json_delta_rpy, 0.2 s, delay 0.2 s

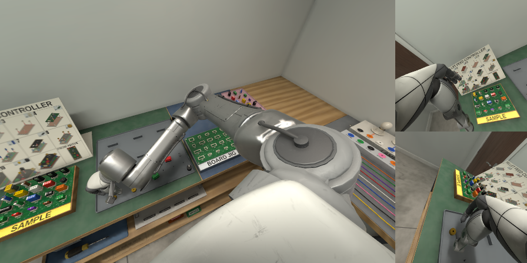R 480 93 53, 0 0 -100, 64 77 0, 14, tips 16 29 122, 18 73 124, 7 47 80, -11 43 71. L 579 346 417, 0 0 -100, -100 0 0, 104, tips 9 10 133, 25 -112 135, 6 -113 135, -11 -113 131. Base. Head -39 48. Camera 117 -48 636, 51 -42 -75, -63 -77 0

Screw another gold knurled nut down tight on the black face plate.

{"right": {"position": {"x": 1.0, "y": -0.2, "z": -14.3}}, "left": {"position": {"x": -0.1, "y": 0.3, "z": 0.0}}}
